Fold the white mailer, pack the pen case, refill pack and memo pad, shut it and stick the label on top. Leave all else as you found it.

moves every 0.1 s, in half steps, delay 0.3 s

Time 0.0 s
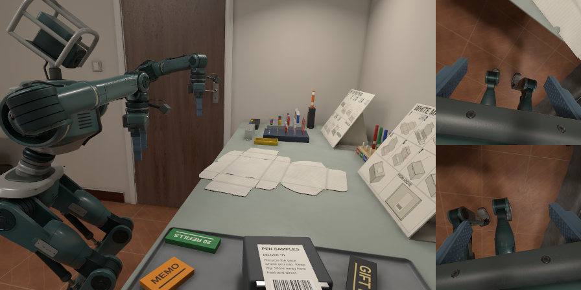C516 R440565450500600500512500401110e412520381 L480546541500600500512500401110e419503583

hold
R500494500 L500494500
R500482500e500482500 L500482500e500482500
R500466500e500464500 L500466500e500464500
R500452500e500454500 L500452500e500454500
R500446500e500454500 L500446500e501452497
R500450500e500454500 L500450500e501454497
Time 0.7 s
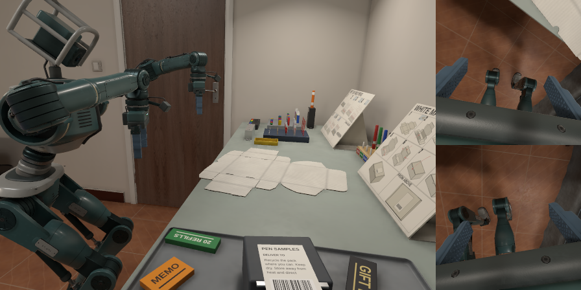C516 R440560450500600500512500401110e412516381 L480542541500600500512500401110e419499583

R500458500e500456500 L499456498e500458500
R500462500e500458500 L500460500e500460500
R500466500e500462500 L500468500e499462503
R500480500e500474500 L500482500e501472504
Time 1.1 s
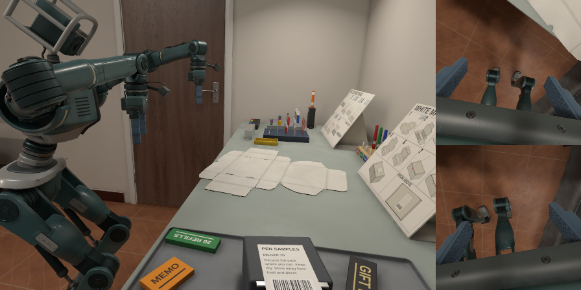C516 R440550450500600500512500401110e412507381 L480531541500600500512500401110e419490582

hold
hold
hold
hold
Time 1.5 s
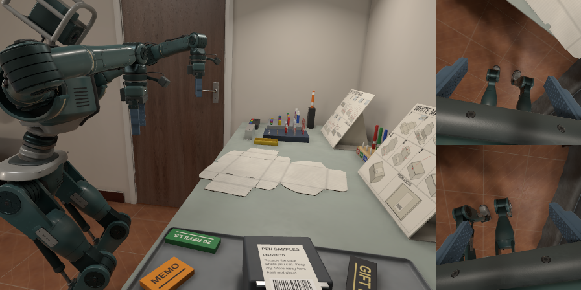C516 R440545450500600500512500401110e412501381 L480527541500600500512500401110e419484583

hold
B503503495
B511509484
B521516469
B531522456
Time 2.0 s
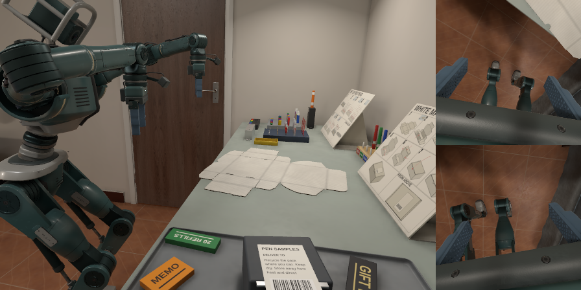C516 R440545450500600500512500401110e412501381 L480527541500600500512500401110e420484583

B537527447
B542530441
B542530440
B541529442
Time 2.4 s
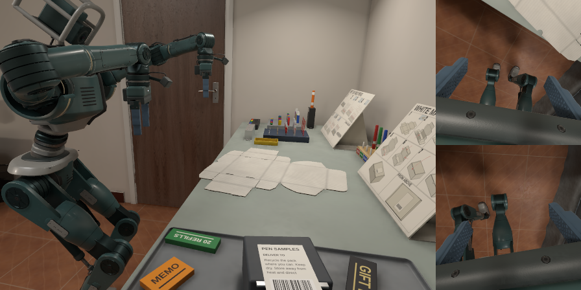C516 R444545449500600500502500400110e408501384 L493527536500600500502500400110e440484583

B535525449
B527520460
B518514472
B509507486
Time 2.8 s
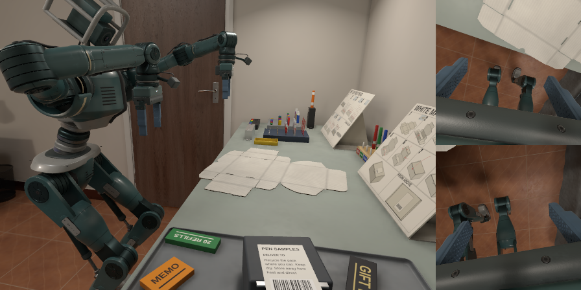C516 R451545447500600500484500401110e404501389 L514527524500600500484500401110e470484580

hold
hold
hold
hold
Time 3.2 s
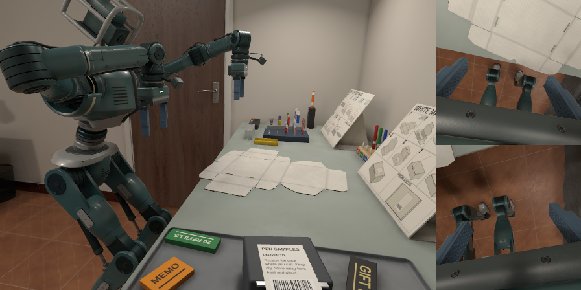C516 R453545446500600500477500403110e403501390 L522527518500600500477500403110e479484578

hold
hold
hold
R501500502
R505500507504502499500
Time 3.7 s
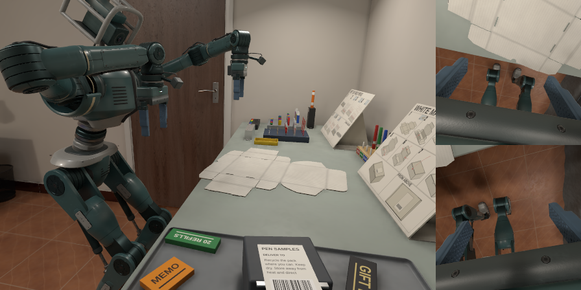C516 R453545446500600500478500403110e403501390 L521527518500600500477500403110e478484578

R511498517510506500500
R518496526517510500500
R525494536523514501500
R533492545530518501500
R542486554536524502500e519502506
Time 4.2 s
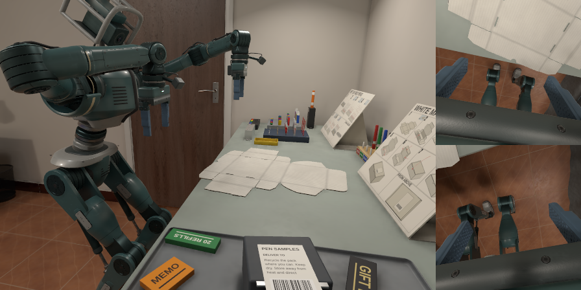C516 R455545449500600507474507404110e404501391 L521527518500600500477500403110e479484578

R551478560541528503500e520498508
R561468565547532504500e523500509
R573458568553538507500e524506507
R585450568559544508500e530508511
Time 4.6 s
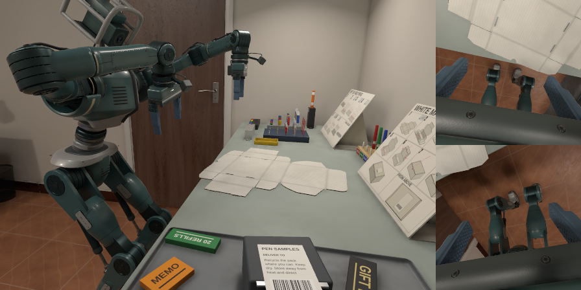C516 R463542460501595532458529414110e409502392 L521527518500600500477500403110e479484578

R599438563563550510500e530512511
R614426553568554514500e535512515
R630416537573558515500e535518515
R643408518578564519500e537516518
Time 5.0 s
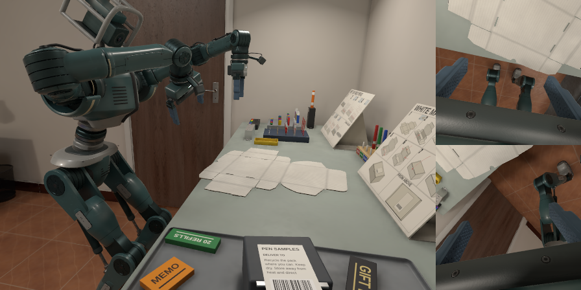C516 R481531475511574566433554450110e415503395 L521527518500600500477500403110e479484578

R654406494582568524500e538518520
R654402474587568528500e536516521
R631394468591562534500e531510520
R601386470600554543500e527504518
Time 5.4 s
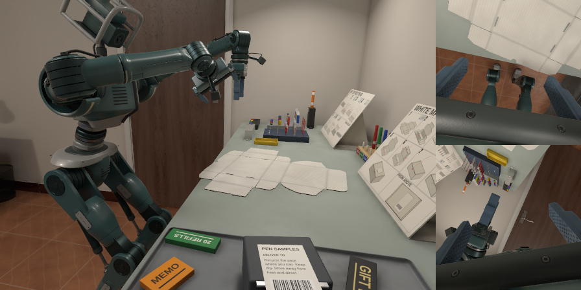C516 R511512479538534586416551517110e423506399 L521527518500600500477500403110e478484578

R581388469605546547500e520496515
R572402460610542551500e517492515
R569428448611538555500
R564456442611534560500
